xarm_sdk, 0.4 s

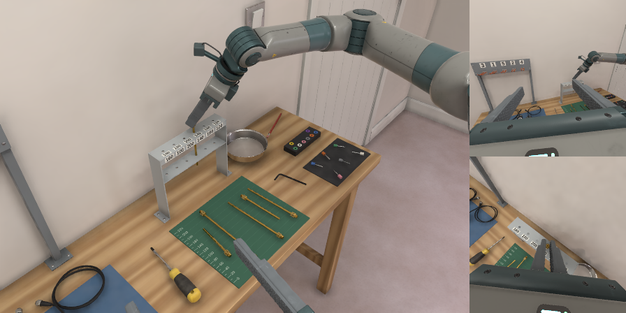R 644 -541 261, 52 -14 -84, -26 -97 0, 11. L 605 70 465, 48 -87 -12, -86 -49 11, 128. Camera 563 326 872, -3 -76 -65, -100 4 -1
right.set_servo_cartesian([643.7, -540.9, 260.8, -180.0, -32.7, -14.9])
right.set_gripper_position(71)
left.set_servo_cartesian([604.9, 70.0, 465.2, 137.7, -80.7, -18.5])
left.set_gripper_position(850)

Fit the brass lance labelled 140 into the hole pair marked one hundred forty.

right.set_servo_cartesian([643.7, -540.9, 238.2, -179.9, -32.6, -14.9])
right.set_gripper_position(224)
left.set_servo_cartesian([605.1, 70.1, 465.1, 137.5, -80.8, -18.2])
